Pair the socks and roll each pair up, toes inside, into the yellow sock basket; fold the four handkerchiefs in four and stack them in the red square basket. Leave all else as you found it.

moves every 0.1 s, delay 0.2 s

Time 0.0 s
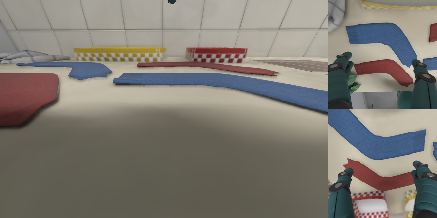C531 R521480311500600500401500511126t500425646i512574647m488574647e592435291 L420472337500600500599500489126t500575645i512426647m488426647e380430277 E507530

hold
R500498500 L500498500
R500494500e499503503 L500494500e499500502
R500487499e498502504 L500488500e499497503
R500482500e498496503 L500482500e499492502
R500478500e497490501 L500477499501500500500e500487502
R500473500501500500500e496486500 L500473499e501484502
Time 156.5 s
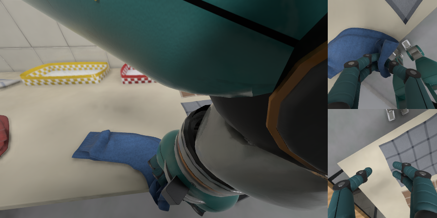C540 R589531295500600500406500533045t500468646i512530647m488530647e636459238 L504561269488598512570517431005t500510644i512488646m488488646e449479289 E500540

L495497505487500488500
L495498506487500488500
L495498506488500488500
L495498506488500487500
L495498506487500487500
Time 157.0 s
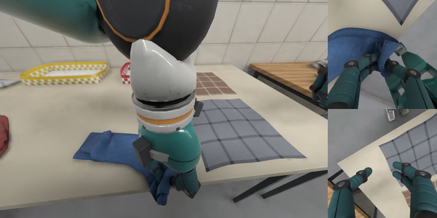C540 R589531295500600500406500533045t500468646i512530647m488530647e636459238 L503559271509599490571486430005t500510644i512489646m488488646e429481288 E500540

L495499507487500487500
L494499507488500488500
L494501507489500488500
L495502507490500489500
L494504507490500490500
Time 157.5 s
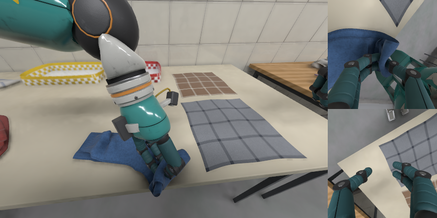C540 R589531295500600500406500533045t500468646i512530647m488530647e636459238 L500558274531590469564456437005t500510644i512489646m488488646e412486283 E500540

L494505507490500490500
L494505507490500490500
L494505507490500490500m500508497
L494505507490500490500
L495505506491500490500
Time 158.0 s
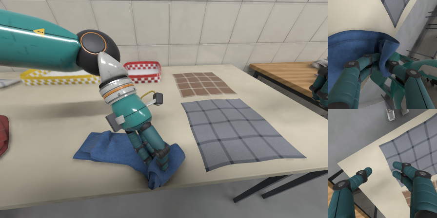C540 R589531295500600500406500533045t500468646i512530647m488530647e636459238 L497560277547575453553434447005t500510644i512489646m488489646e405494277 E500540

L497503504494500494500
hold
hold
hold
hold
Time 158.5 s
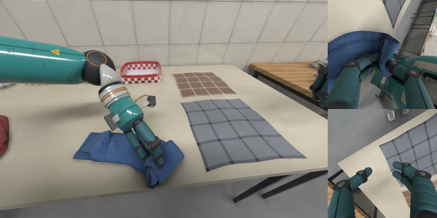C540 R589531295500600500406500533045t500468646i512530647m488530647e636459238 L496561279555564446545423455004t500510644i512489646m488489646e405501273 E500540

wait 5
L499501501502500502500
L498501503503500503500
L497501503504500504500
L497501503505500505500
L498501502507500507500
